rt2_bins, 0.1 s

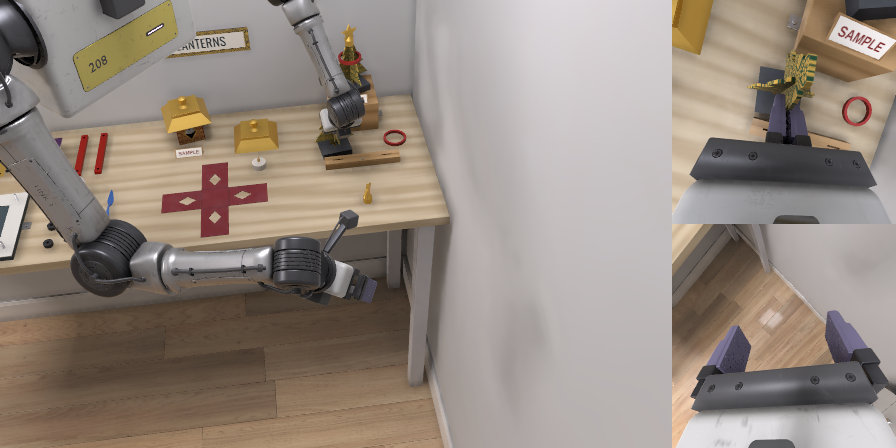R 504 16 297, 3 58 -81, 99 12 12, 94. L 68 555 101, -50 39 -77, 61 79 0, 3. Base. Camera 1012 -600 1263, -45 54 -72, 79 61 -4

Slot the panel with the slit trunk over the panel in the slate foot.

0 128 128 128 128 128 128 0 127 128 126 128 128 128 255 128 128 128
